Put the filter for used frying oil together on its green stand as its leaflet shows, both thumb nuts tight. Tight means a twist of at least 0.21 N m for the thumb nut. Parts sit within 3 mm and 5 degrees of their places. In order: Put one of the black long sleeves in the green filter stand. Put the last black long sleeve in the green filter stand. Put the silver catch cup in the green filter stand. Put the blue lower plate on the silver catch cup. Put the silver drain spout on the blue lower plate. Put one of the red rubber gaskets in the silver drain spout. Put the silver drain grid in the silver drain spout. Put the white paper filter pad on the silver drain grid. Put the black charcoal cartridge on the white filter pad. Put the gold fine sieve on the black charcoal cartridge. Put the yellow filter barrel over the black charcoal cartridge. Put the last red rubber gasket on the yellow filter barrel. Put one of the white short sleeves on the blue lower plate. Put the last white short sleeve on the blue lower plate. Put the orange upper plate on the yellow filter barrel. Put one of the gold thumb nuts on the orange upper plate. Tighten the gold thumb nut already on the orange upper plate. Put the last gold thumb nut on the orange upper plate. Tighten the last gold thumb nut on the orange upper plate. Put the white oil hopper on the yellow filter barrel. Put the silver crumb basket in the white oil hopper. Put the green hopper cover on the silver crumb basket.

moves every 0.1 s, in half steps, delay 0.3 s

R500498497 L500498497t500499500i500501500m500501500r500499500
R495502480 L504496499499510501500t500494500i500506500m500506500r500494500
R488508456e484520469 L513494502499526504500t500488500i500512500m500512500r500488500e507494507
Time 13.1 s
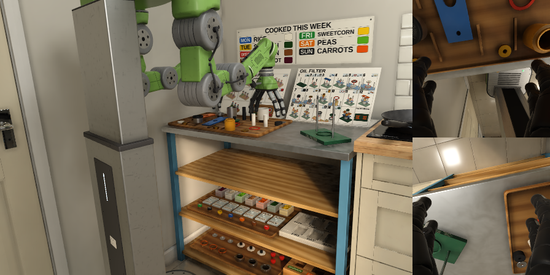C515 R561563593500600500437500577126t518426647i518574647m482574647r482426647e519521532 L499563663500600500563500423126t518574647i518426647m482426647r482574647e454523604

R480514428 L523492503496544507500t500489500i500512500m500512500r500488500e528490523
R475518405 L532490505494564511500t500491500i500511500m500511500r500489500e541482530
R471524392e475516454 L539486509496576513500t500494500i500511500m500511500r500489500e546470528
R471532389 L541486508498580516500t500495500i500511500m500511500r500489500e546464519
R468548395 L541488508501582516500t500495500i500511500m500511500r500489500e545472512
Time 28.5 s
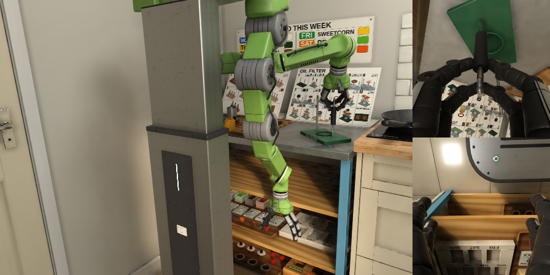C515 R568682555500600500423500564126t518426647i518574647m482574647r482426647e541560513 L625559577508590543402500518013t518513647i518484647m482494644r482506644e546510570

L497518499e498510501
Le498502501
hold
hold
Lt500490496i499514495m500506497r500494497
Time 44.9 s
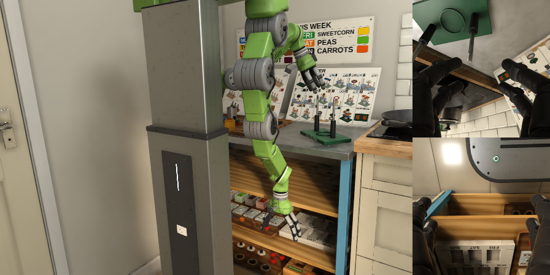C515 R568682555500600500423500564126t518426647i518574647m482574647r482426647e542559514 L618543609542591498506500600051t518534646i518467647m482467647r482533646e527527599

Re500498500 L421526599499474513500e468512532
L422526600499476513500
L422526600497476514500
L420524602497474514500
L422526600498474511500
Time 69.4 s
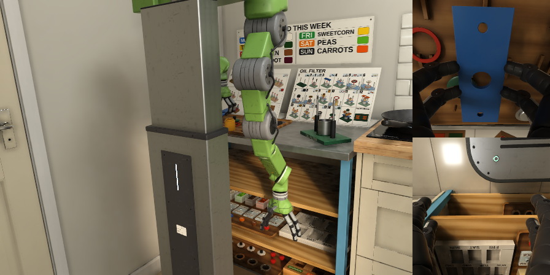C515 R567682555500600500423500564126t518426647i518574647m482574647r482426647e542559514 L523578685500600508420495560051t519534637i518467634m482467635r482534635e487539615

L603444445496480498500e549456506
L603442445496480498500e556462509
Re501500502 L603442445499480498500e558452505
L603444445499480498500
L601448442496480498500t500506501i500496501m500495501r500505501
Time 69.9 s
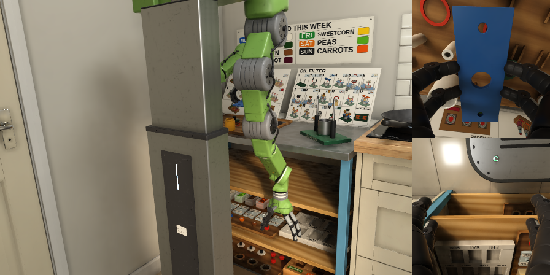C515 R568682555500600500423500564126t518426647i518574647m482574647r482426647e542559514 L549564671498600506411496545051t519534637i518467634m482467635r482534635e497527615

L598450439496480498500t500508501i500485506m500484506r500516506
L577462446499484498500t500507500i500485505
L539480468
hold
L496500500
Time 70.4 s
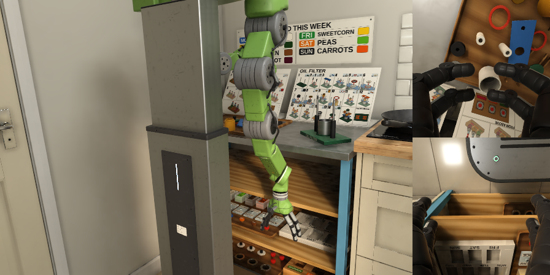C515 R568682555500600500423500564126t518426647i518574647m482574647r482426647e542559514 L573552658497600504405496530022t519522632i518484629m482484629r482516629e513512616

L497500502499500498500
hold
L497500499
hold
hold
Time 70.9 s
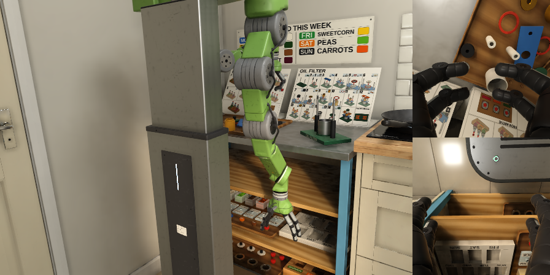C515 R568682555500600500423500564126t518426647i518574647m482574647r482426647e542559514 L579550654498600504404497526030t519523631i518477630m482477631r482523631e516509615

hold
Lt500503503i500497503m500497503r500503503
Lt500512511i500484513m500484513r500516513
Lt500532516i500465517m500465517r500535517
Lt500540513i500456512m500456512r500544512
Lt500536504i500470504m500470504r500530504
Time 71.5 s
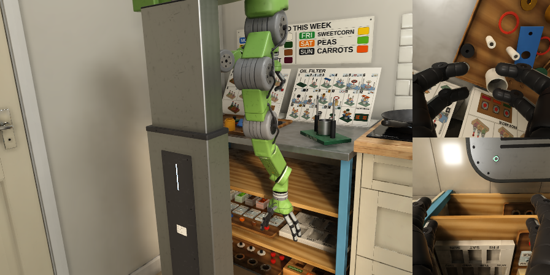C515 R568682555500600500423500564126t518426647i518574647m482574647r482426647e542559514 L579550654498600504404497526031t519524632i518477631m482477631r482523631e516509615

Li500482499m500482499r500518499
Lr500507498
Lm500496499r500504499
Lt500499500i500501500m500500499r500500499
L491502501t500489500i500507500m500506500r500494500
